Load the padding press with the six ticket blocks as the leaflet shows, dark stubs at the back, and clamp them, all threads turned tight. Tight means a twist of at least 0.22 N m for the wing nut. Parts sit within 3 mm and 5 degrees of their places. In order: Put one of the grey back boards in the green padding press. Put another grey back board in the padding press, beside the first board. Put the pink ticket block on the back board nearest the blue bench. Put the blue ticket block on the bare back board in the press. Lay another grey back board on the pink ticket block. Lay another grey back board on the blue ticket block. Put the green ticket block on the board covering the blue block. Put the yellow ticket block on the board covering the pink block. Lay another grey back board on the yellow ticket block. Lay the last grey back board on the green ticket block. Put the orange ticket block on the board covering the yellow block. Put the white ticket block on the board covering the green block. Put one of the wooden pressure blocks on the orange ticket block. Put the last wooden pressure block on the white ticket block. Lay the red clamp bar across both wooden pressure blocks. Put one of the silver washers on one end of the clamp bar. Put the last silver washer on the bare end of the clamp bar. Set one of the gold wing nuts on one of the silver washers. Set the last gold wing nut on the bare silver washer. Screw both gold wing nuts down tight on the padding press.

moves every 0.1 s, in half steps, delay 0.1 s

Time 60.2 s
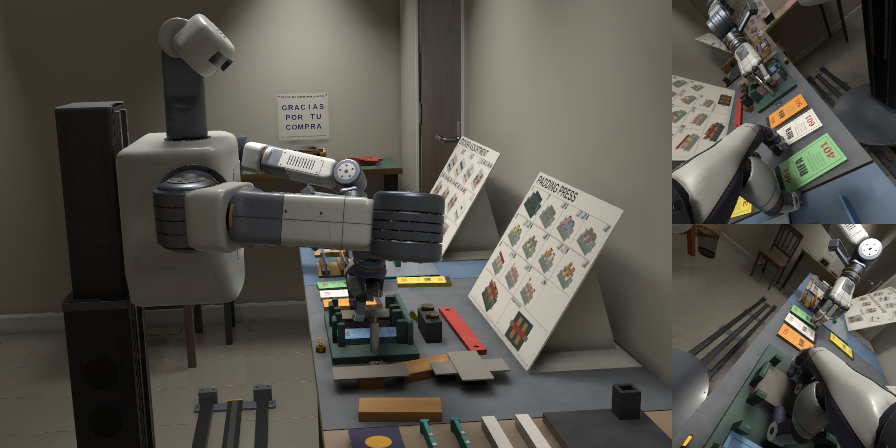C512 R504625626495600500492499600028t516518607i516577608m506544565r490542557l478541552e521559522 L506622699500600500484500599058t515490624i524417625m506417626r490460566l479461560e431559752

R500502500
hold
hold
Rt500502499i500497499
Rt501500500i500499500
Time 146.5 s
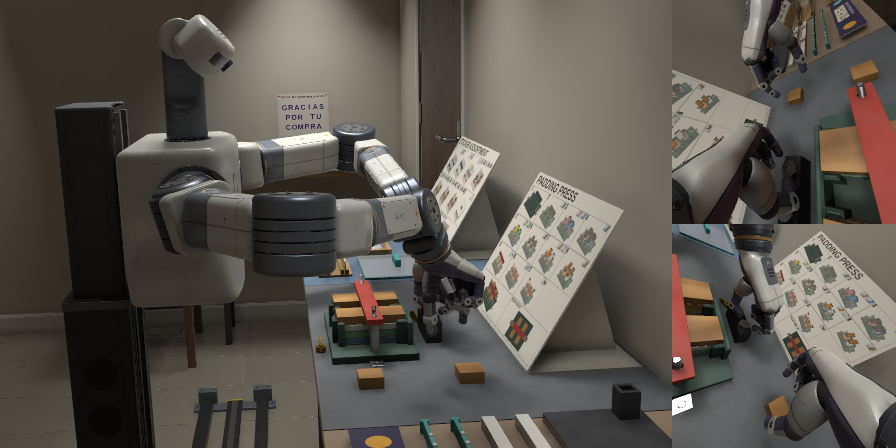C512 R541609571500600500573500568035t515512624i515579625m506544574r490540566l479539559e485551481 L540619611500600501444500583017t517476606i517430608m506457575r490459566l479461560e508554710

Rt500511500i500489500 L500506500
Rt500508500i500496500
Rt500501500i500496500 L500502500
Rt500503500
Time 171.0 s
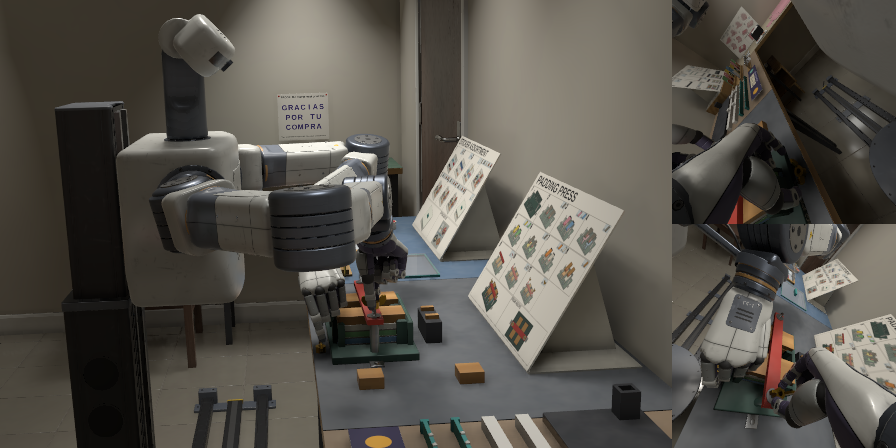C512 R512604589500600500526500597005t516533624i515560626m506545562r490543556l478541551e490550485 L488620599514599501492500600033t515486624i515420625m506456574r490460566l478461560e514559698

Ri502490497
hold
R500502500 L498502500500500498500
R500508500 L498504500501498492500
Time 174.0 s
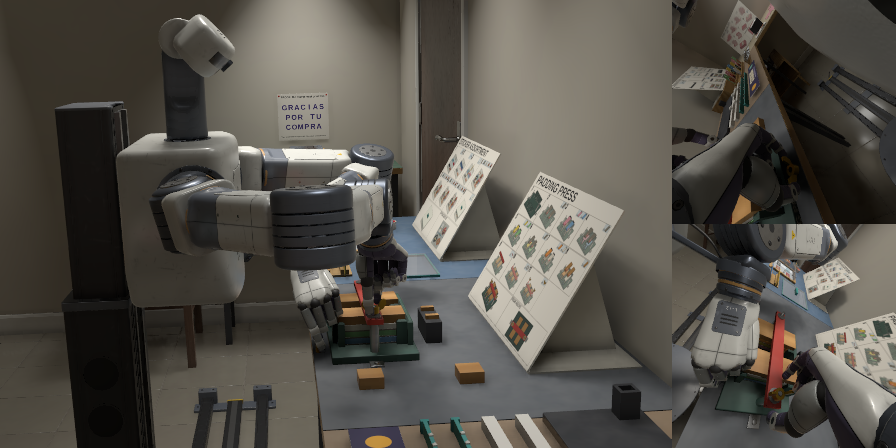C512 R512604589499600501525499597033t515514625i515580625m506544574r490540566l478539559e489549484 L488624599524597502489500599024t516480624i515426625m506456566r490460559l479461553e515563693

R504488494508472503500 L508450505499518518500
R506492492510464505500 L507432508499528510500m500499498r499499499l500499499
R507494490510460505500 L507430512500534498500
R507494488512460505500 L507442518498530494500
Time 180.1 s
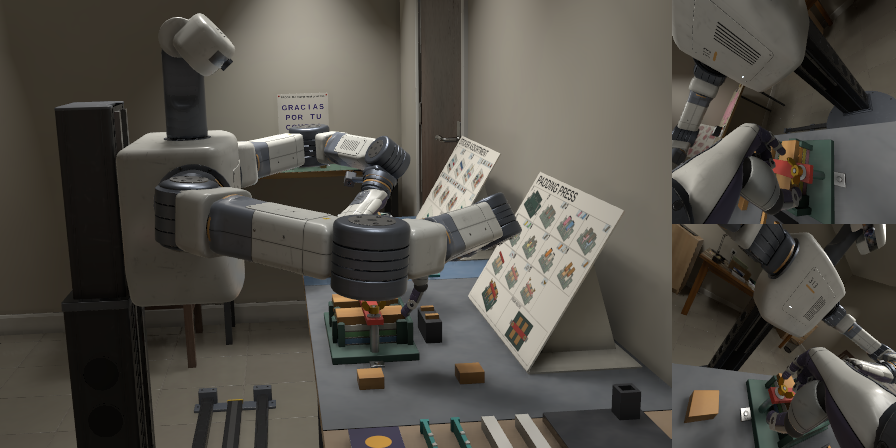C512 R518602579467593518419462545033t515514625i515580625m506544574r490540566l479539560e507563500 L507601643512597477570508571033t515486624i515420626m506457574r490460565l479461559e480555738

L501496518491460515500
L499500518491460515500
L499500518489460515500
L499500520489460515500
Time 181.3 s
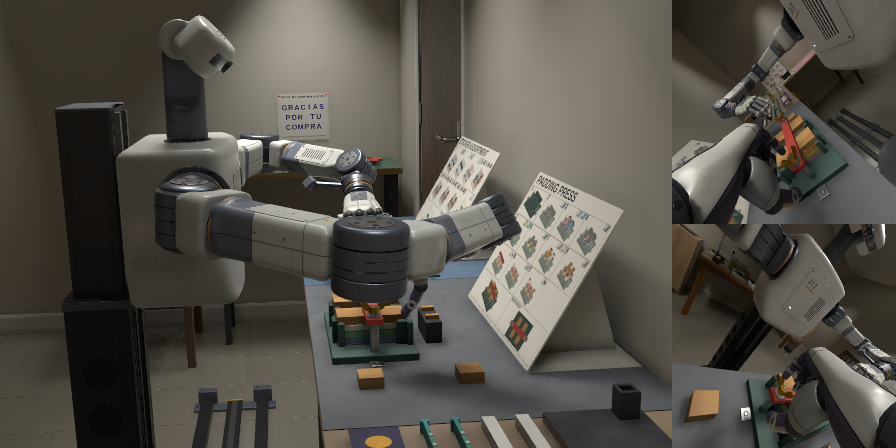C512 R518602579467593518419462545033t515514625i515580625m506544574r490540566l479539560e507563500 L506601653506594465496535594033t515486624i515420626m506457574r490460566l479461559e449560751

L499502512494478508500
L500502506496488504500
L500504504498494502500
L500506500
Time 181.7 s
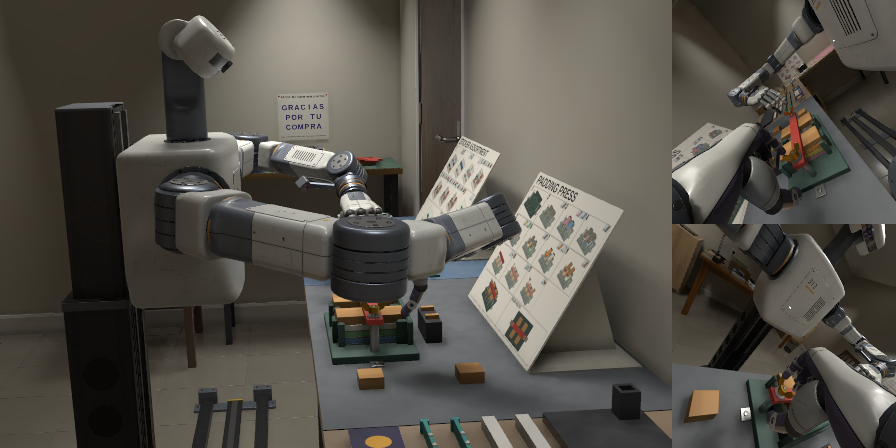C512 R518602579467593518419462545033t515514625i515580625m506544574r490540566l479539560e507563500 L506601655506593463485537591033t515486624i515420626m506457574r490460566l479461559e444560751

hold
hold
hold
R500518500 L500518498
R500534502 L500536498
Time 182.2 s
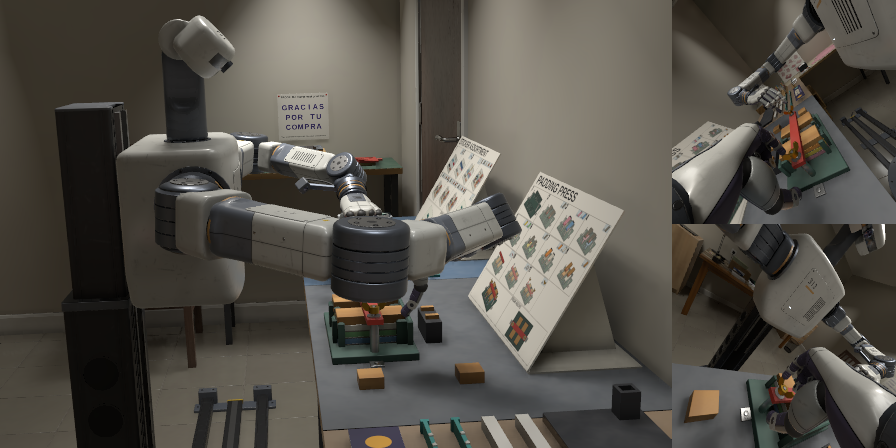C512 R518602579467593518419462545033t515514625i515580625m506544574r490540566l479539560e507563500 L506602655506593463484537591033t515486624i515420626m506457574r490460566l479461559e444560751

R500544502e502514504 L498544498
R498536502e500510502 L502536498
R485520509e500500500 L514520493
R475508516e500502500 L527510488
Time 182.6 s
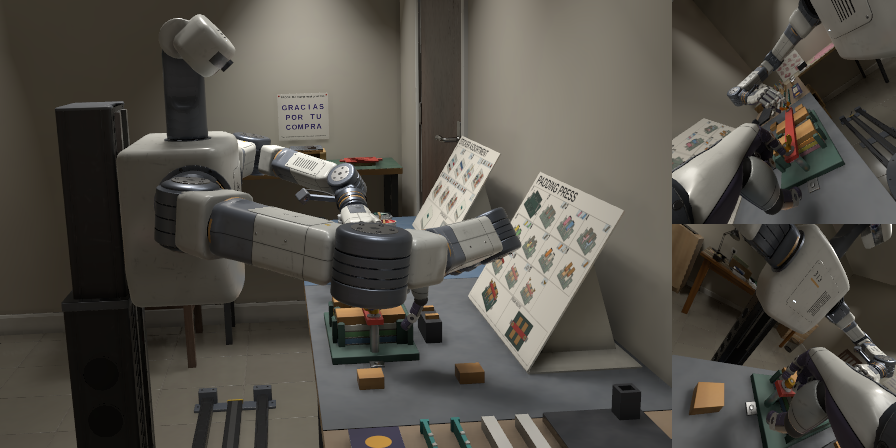C512 R517609580467593518419462545033t515514625i515580625m506544574r490540566l479539560e507566500 L507609654506593463484537591033t515486624i515420626m506457574r490460566l479461559e446561751

R478500529 L531500478
R490500535 L526500470e547494493
R505500540 L510500463e541494491
R518500535i499503500 L496500462
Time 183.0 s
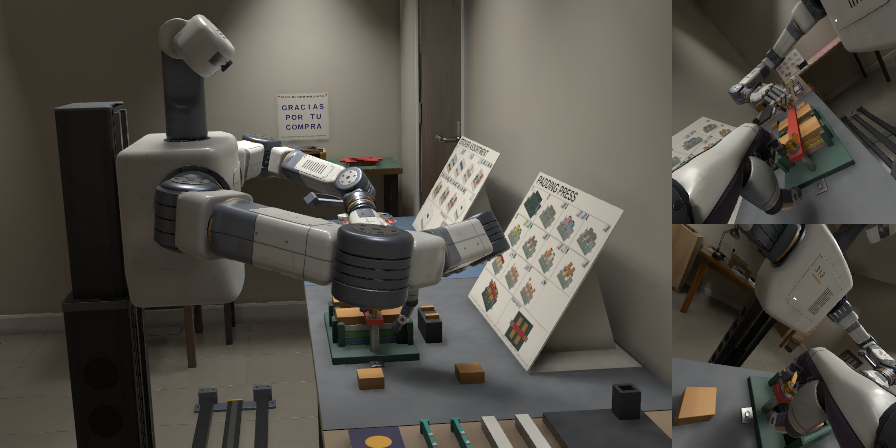C512 R514609585467593518419463545032t515514625i516577625m506544574r490540566l479539560e509566503 L511609650506593463484537591032t515486624i515423625m506457574r490460566l479461559e455561749

R530500526i499504500 L480500467i499496500
R537500514 L467502476i500496500
R540500499 L460502491i500496500
R535500484i499498500 L460500505
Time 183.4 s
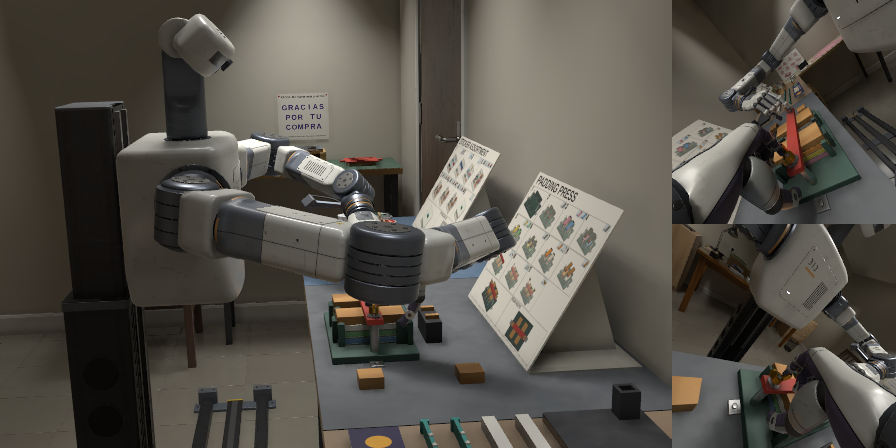C512 R520609589467593518419462545035t515514625i515583625m506544574r490540566l479539560e513567508 L508609644506593463484537591033t515486624i514420625m506457574r490460566l479461559e455561749

R526502470 L465500520i501499500
R512502463i499495500 L474500530
R497502460i500494500 L488500537i502502500
R482500465i501494500e480492471 L504500538i501504500
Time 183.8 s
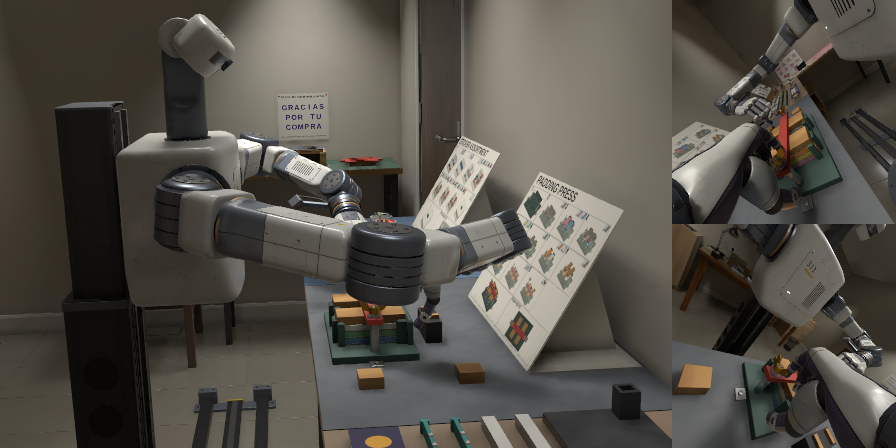C512 R524609584467593518419462545035t515514625i513583625m506544574r490540566l479539560e511567505 L502609648506593463484537591035t515486624i515416625m506457574r490460566l479461559e446561751

R470500474i502495500 L520500533i501505500
R461500485i502497500 L533502524i500506500
R460500501 L539500511i500507500
R463502516i501501501 L542500495i499506500
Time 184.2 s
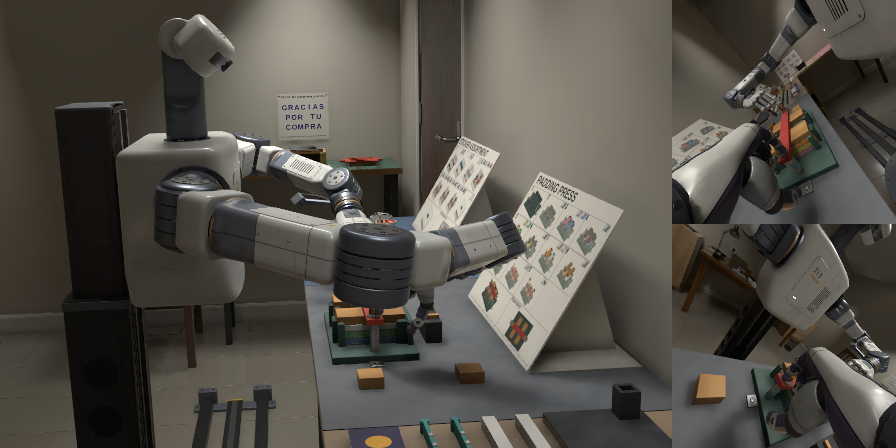C512 R518609580467593518419463545032t515514625i515576625m506544574r490540566l479539560e507566500 L505610654506593463485537591034t515486624i516419625m506457574r490460566l479461559e446561751

R476502531i501503501 L539500480
R488502537 L530502470i498500500
R505500540i500506500 L512502463i498498500e541496493
R518500535i499506500 L496502462i498497500e533494492
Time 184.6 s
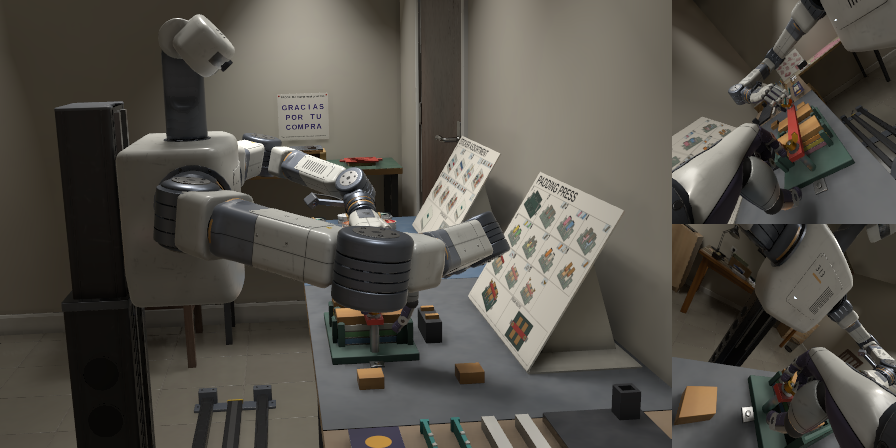C512 R514610585467593518419463545031t515514625i516576626m506544574r490540566l479539560e509567503 L512610650506593463485537591030t515486624i515425625m506457574r490460566l479461559e455561749

R530500526i499506500e522494529 L480500467i499495500
R539500515 L467500476
R540500499i499501499 L460500491i500495500
R537500484 L458502503i501496500
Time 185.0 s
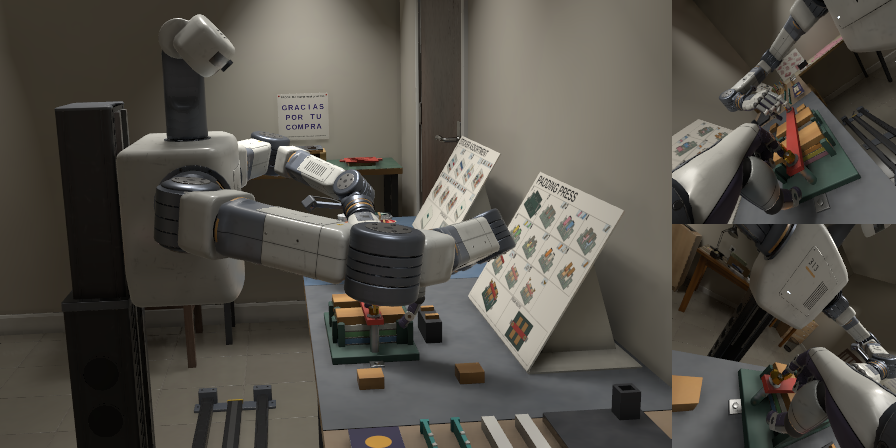C512 R520610589467593518419462545035t515514625i516584626m506544574r490540566l479539560e513567508 L508610644506593463484537591032t515486624i514422625m506457574r490460566l479461559e455560749

R526500472i499497499 L463502518i501497500
R512500463i499495500 L472500530
R495500460i499494500 L488500537i502502500
R482500463i500493500 L504500538i502504500
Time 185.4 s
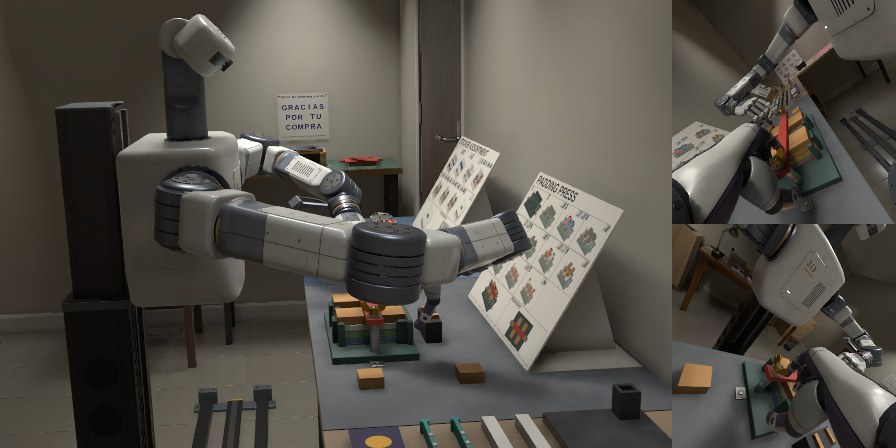C512 R524610584467593518419462545036t515514625i514584625m506544574r490540566l479539560e511567505 L502610648506593463484537591035t515486624i514415625m506457574r490460566l479461559e446561751

R470502472i501494500 L520500533i501505500
R461502485i502496500e480492473 L532500526i500506500
R460502501 L539500511i500507500
R463500516i502501501 L542502497i499506500
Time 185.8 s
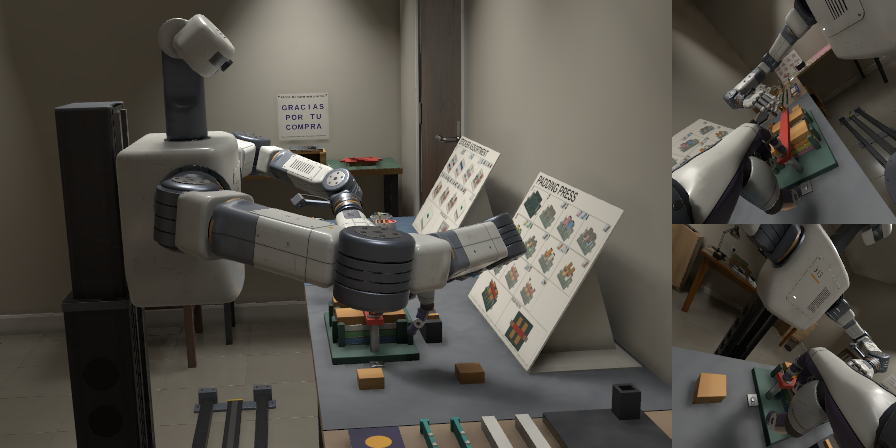C512 R518610580467593518419463545032t515514625i514576625m506544574r490540566l479539560e507566500 L505610654506593463485537592034t515486624i516419625m506457574r490460566l479461559e446561751

R474502530 L539500480
R488502537i501504501 L530502468i498500500
R505502540i500505500 L513500461e543492493
R518500535i499506500 L496500462i499496500
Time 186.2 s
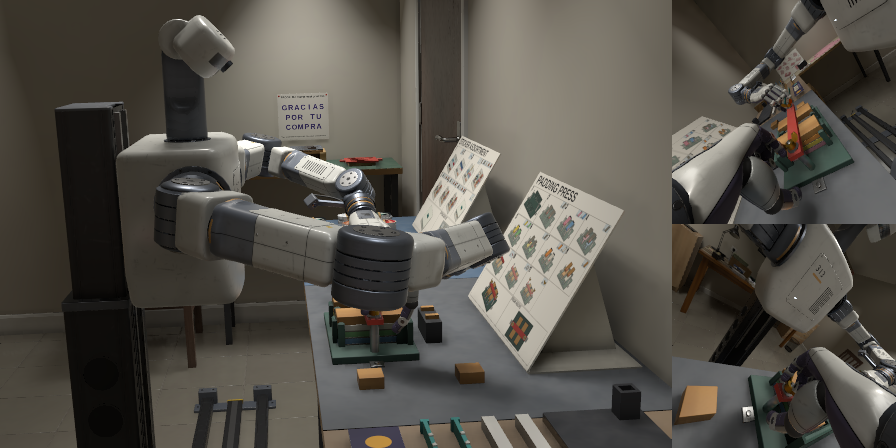C512 R514610585467593518419462545031t515514625i516575626m506544574r490540566l479539560e509567503 L511610650505593463485537591030t515486624i515425625m506457574r490460566l479461559e455561749

R530500528i499506500 L480500467i499495500
R539500517 L467502476i499494500
R542500499i498501500 L460502491
R537500484 L458502505i501496500
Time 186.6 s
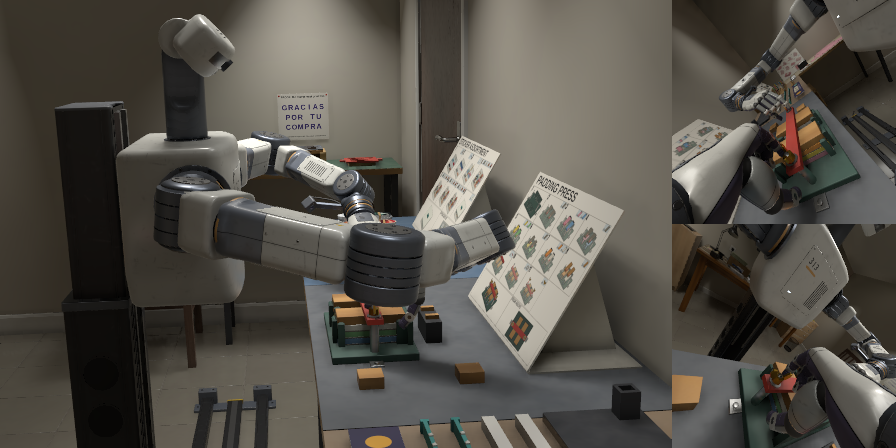C512 R520610590467593518419462544035t515514625i516584626m506544574r490540566l479539560e513567508 L508610644506593463484537591032t515486624i514421625m506457574r490460566l479461559e455560749

R524500469i498497500 L463500520i501498501
R512500463i499495500e489494483 L472500528i502500501
R497502460i500494500e482492473 L490500537
R482500463 L504502538i502505500
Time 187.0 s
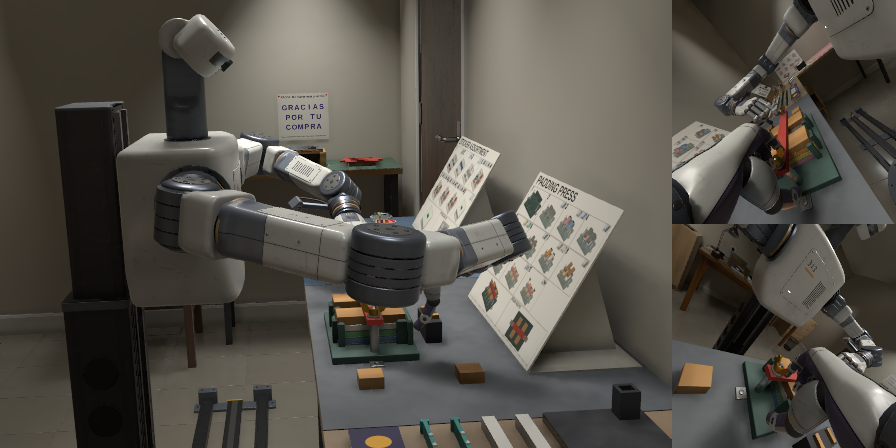C512 R524610584467593518419462545035t515514625i513584625m506544574r490540566l479539560e511566505 L502610648506593463484537591035t515486624i514415626m506457574r490460566l479461559e447560751

R470502474i502495500 L522502533i501506500
R461500485i502496500 L533500524i500507500
R460502503i502499500 L540500509i500507499
R463502516i502501500 L540500497i499506499
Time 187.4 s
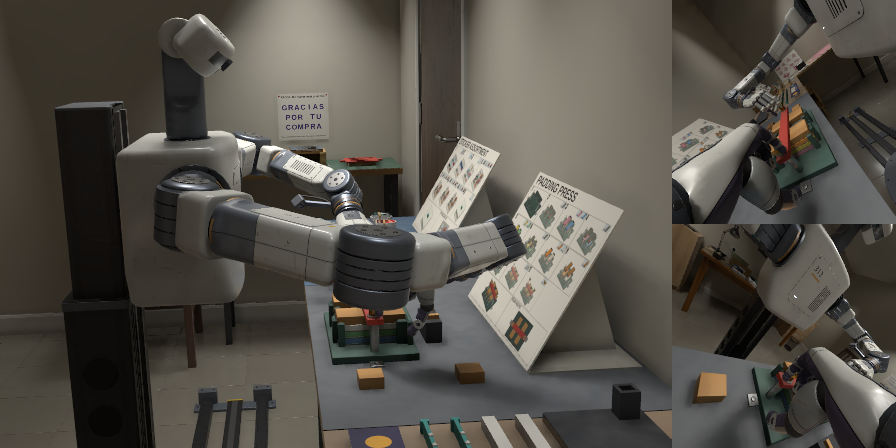C512 R518610580467593518419463545032t515514625i514576625m506544574r490540566l479539560e507567500 L505610653506593463485537591033t515486624i516419626m506457574r490460566l479461559e447560751

R474502530 L537502480
R488500537i501504500 L530500470i498499500
R505500540i500505500e522496527 L512500463
R520500535i499505500 L498500462i499496500
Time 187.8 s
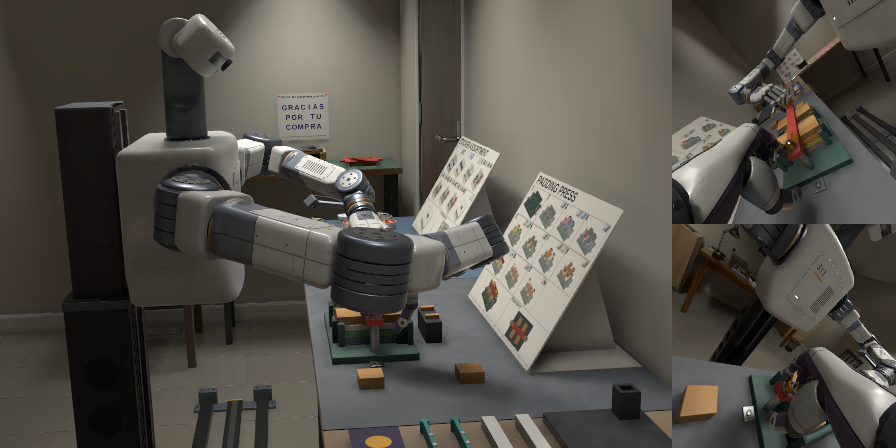C512 R514610585467593518419463545031t515514625i517576625m506544574r490540566l479539560e509567503 L511610650506593463485537591030t515486624i515425625m506457574r490460566l479461559e455561749

R530500526i498505500 L478502467i499495500
R535500516i498504500 L470502474i499494500
R528500506i498501500 L475500486i500495501
Li501496501
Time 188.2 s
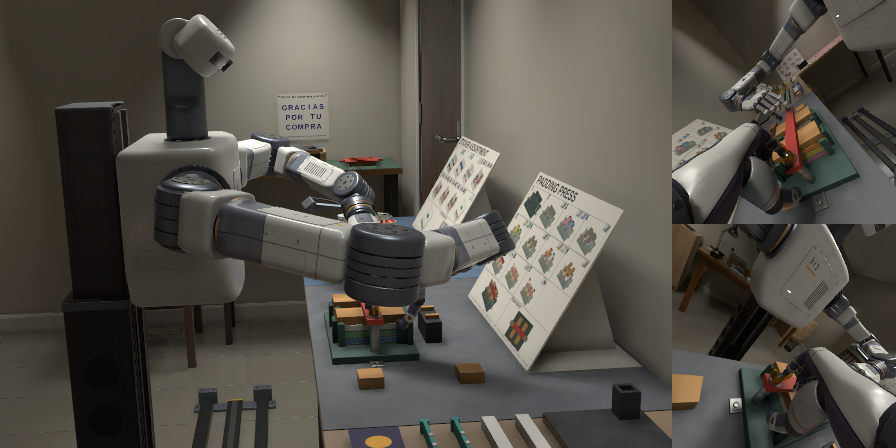C512 R519610590467593518419462545035t515514625i515584625m506544574r490540566l479539560e513567508 L508610644506593463484537591032t515486624i514421625m506457574r490460566l479461559e456561749

R504500500i499497500
Ri499496500
Ri500495500 Li501500500
R506500496i500495500 L492502501i501501500
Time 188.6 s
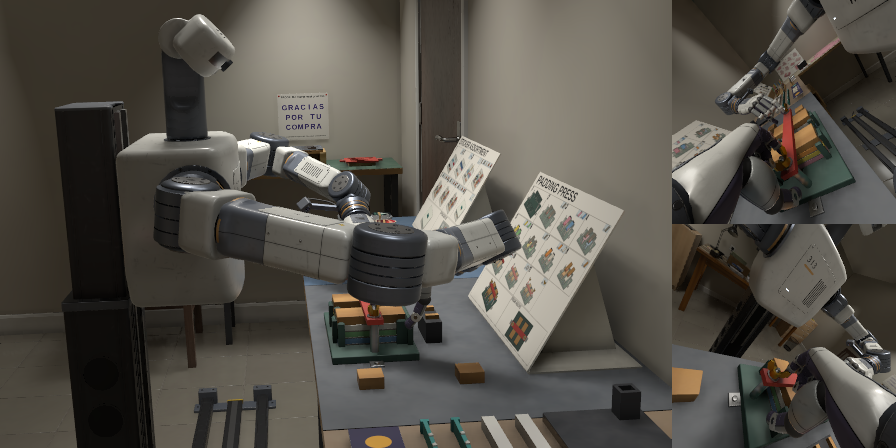C512 R520610590467593518419462545035t515514625i514583625m506544574r490540566l479539560e513567508 L507610644506593463484537591034t515486624i514418626m506457574r490460566l479461559e456561749

R519500487i500495500 L480502507
R524500475 L469500514i501502500
R520500467i500495500 L468500524
R506500462i501495500 L478500533i501503500
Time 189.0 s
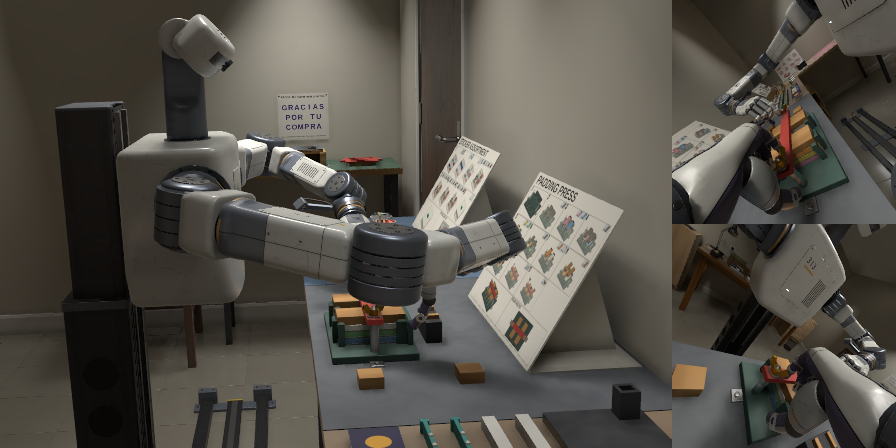C512 R523610587467593518419462545034t515514625i514581625m506544574r490540566l479539560e512567507 L504610646506593463484537591034t515486624i514418626m506457574r490460566l479461559e450561750

R490500461e482492473 L494500538i501504500
R476500466i502496500 L512500537
R465500478 L526500530i501505499
R460500491498502498500 L535500520502496504500i500506499
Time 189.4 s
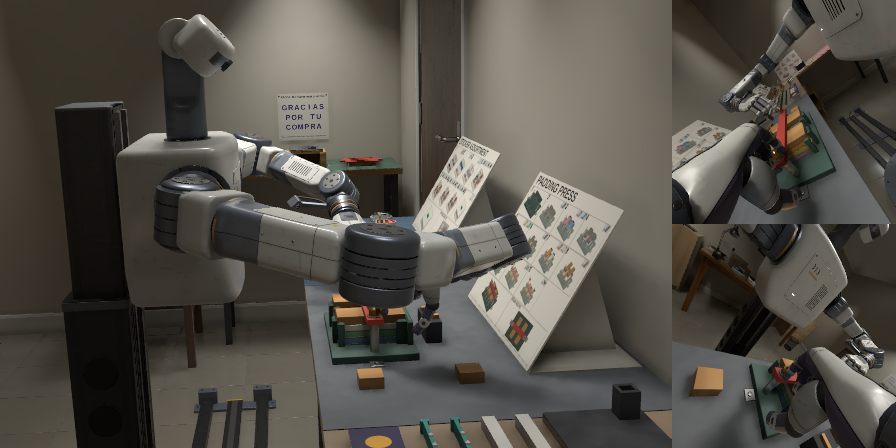C512 R521610581467593518419463545032t515514625i515576625m506544574r490540566l479539560e508566502 L503611652506593463484537591034t515486624i516418626m506457574r490460566l479461559e445561751

R462498504493510492500i501501500 L538498506505488514500
R467496514489520487500i501503500e485494483 L535496492506482524500e545488493
R474492524487524485500e483480479 L527494478508478529500
R484492529489524485500i500505500e491476487 L518496469508478529500i498499500
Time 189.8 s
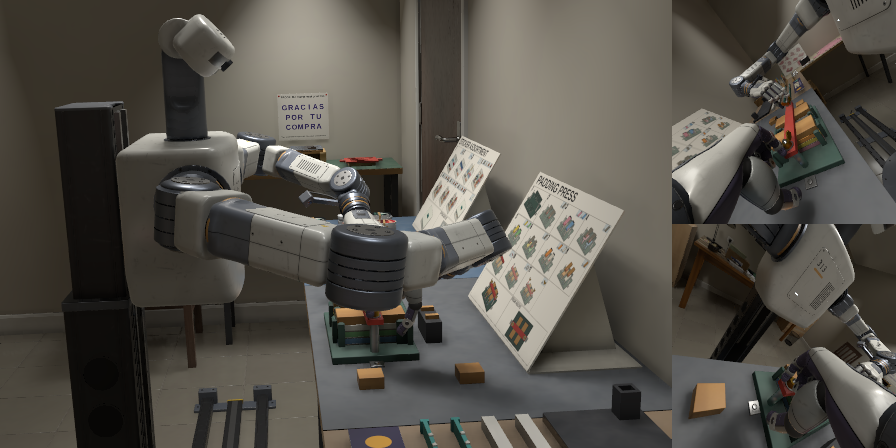C512 R515610581474595515421469553031t515514625i516575625m506544574r490540566l479539560e504565497 L509610653499594466474533591031t515486624i516424625m506457574r490460566l479461559e452559750

R494492528487524485500i499506500e496474494 L506496466508478529500i498497500
R504494526487524487500i499507500e498480496 L498498468508478529500i498495501
R511494523487526487500i498508501e500476498 L490496467508478529500i499492501
R517494519489526485500i497509501 L486498469508478529500i499490501
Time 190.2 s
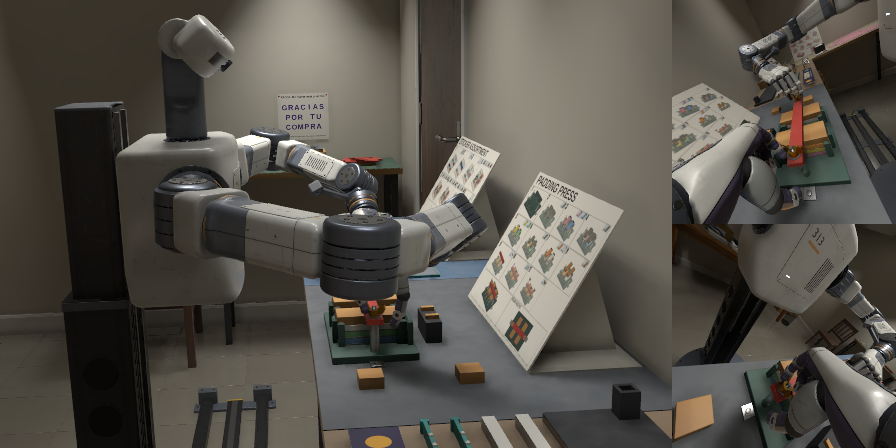C512 R514609585484598510428482567031t515514625i518574625m506544574r490540566l479539560e504560496 L509609648486594470456522587028t515486624i515429625m506457574r490460566l479461559e460556748

R519492515489526483500i497511501 L482498473508480531500i499487501
R521492513489528483500i495510500 L478498475508482531500i500484501
R519492509489528483500i493510499 L475498476508482533500i500482501
R520494507491526485500i491508498 L473498476506486526500i501480501
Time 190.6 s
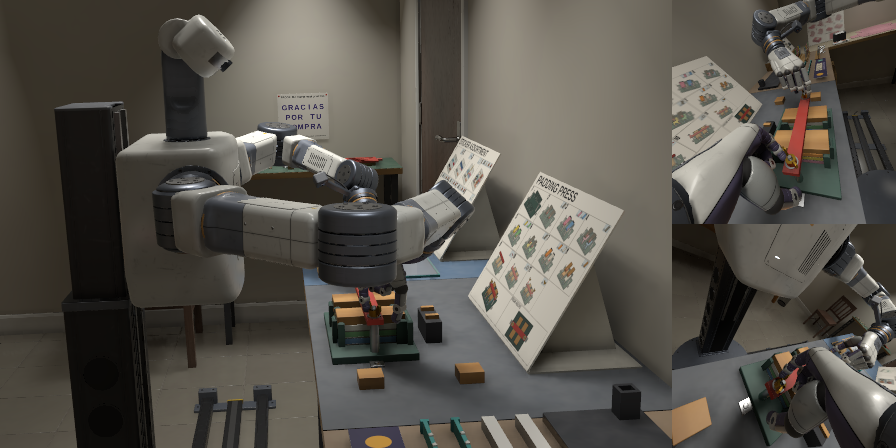C512 R515608587494600503437494577034t515514625i521581627m506544574r490540566l479539560e503556495 L508608645474592472440507580028t515486624i514429624m506457574r490460566l479461559e464554747

R516494505 L477498479503494516500i501482500
Ri497496500 Li502483500
Ri502494501 Li503483500
Ri502494501
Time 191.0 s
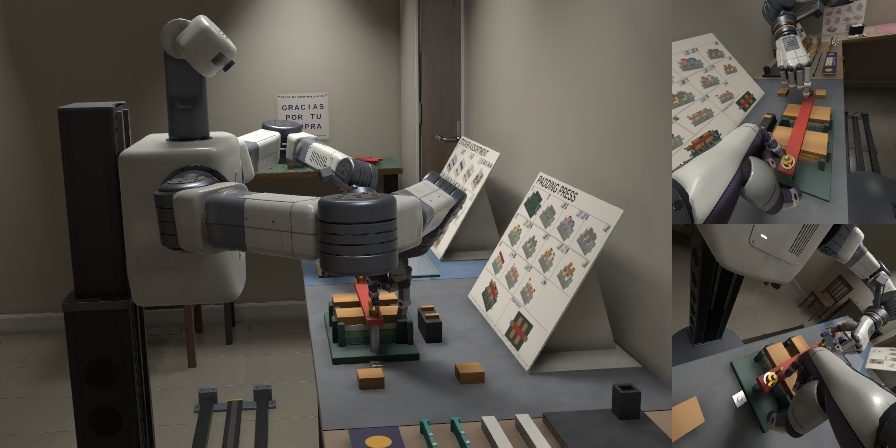C512 R518607588499600500444500583036t515514625i512585625m506544574r490540566l479539560e503555495 L507608645468590472434500575031t515486624i513423625m506457574r490460566l479461559e464553746

Ri502496500
Li504483500
Li505483501
R497500490
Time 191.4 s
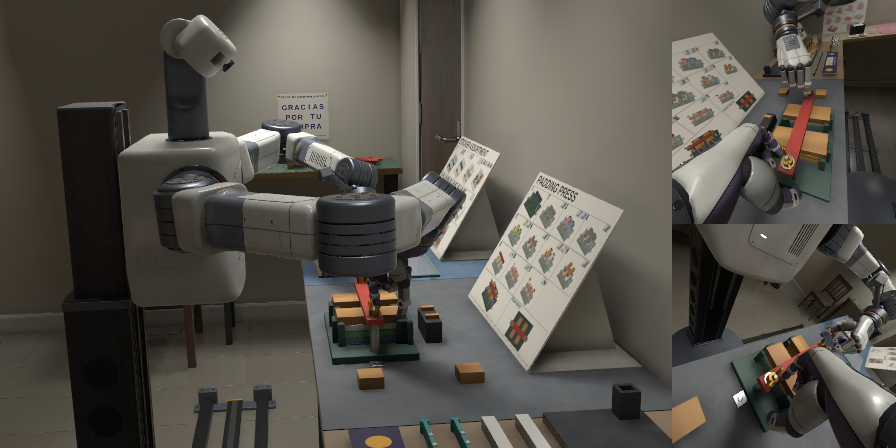C512 R518607588499600500444500583034t515514625i515580625m506544574r490540566l479539560e502555495 L507608645468590472434500575033t515486624i513419625m506457574r490460566l479461559e465553746

R497500488 Li506493500
R498500494 Li499510500
R500500502498500500500 Li497514500
Li497513500
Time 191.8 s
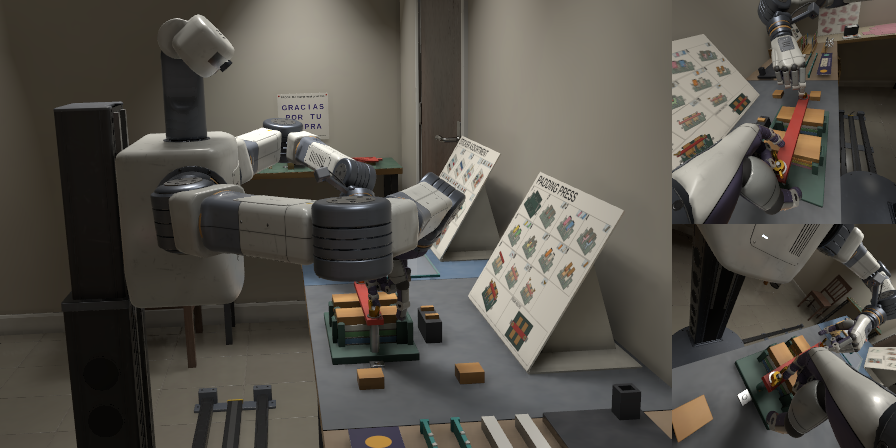C512 R518607586499600500444499583034t515514625i515580625m506544574r490540566l479539560e502555494 L505608642466590472436500577038t515486624i518411626m506457574r490460566l479461559e466553746

Li498506500
hold
R500498500 L500498500
R500496502 L500496502i500502500
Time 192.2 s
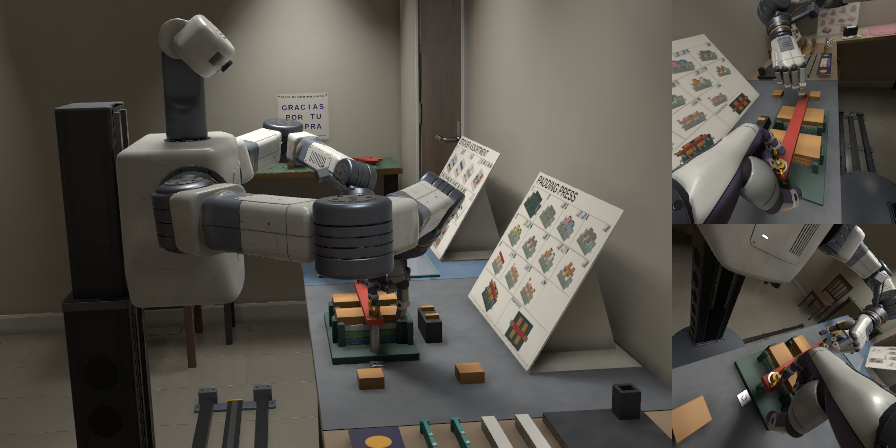C512 R518607586500600500444500583034t515514625i515580625m506544574r490540566l479539560e502555494 L504608642466590472436500577033t515486624i515419626m506457574r490460566l479461559e466553746

R500492500 L500492500
R500488500 L500488500
R500480500 L500476500
R500470500 L500464502
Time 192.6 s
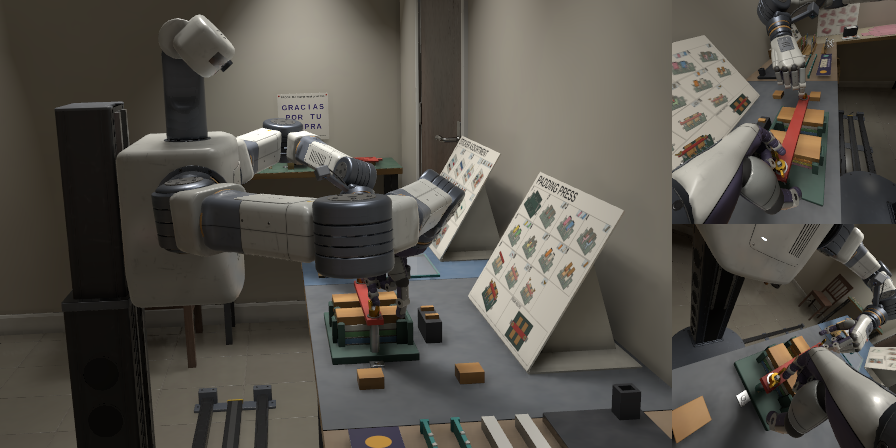C512 R517605586500600500444500583034t515514625i515580625m506544574r490540566l479539560e502554494 L504606642466590472436500577032t515486624i515421626m506457574r490460566l479461559e465552746

R487470491500498500500 L505466510500490502500
R469476480500496500500 L511478523500480500500i500499500
R465500478e474496474 L512502527500476500500
R475524482 L508522525500480500500
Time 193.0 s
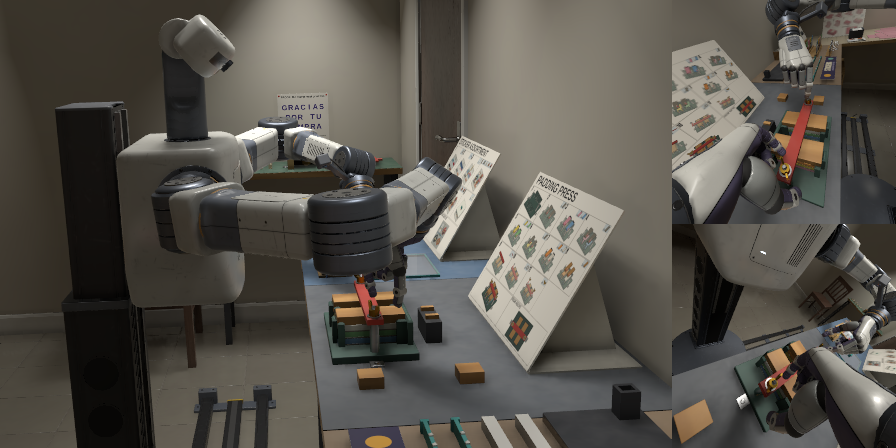C512 R514600584500600500443500582034t515514625i515580625m506544574r490540566l479539560e499553491 L506601645468590470430500572032t515486624i515421626m506457574r490460566l479461559e460552748

R489540491500498500500 L505536514500488500500
R496538498 L504538506e498504500
R506522506 L498526494
R513508515 L493512484500500500500
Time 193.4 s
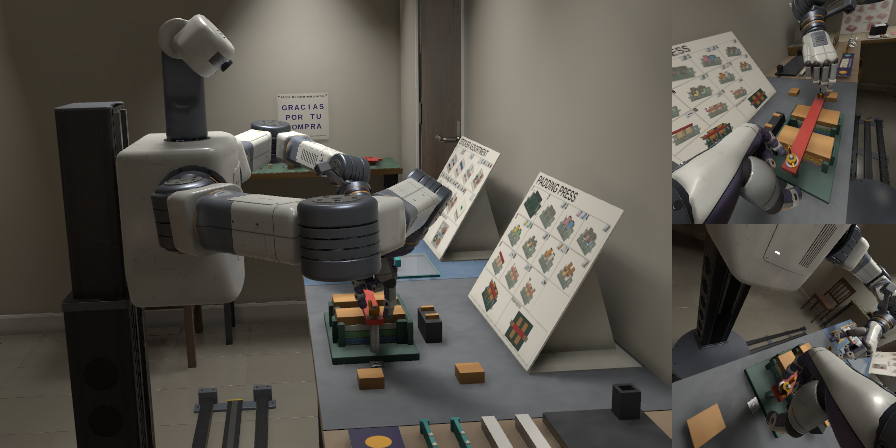C512 R512607583500600500442500582034t515514625i515580625m506544574r490540566l479539560e498555491 L507607647471590467425500567033t515486624i515420626m506457574r490460566l479461559e459553748

R519500517 L487502477
R521500515 L487502479
R519500511 L485502483
R520498507 L483502483i502499500
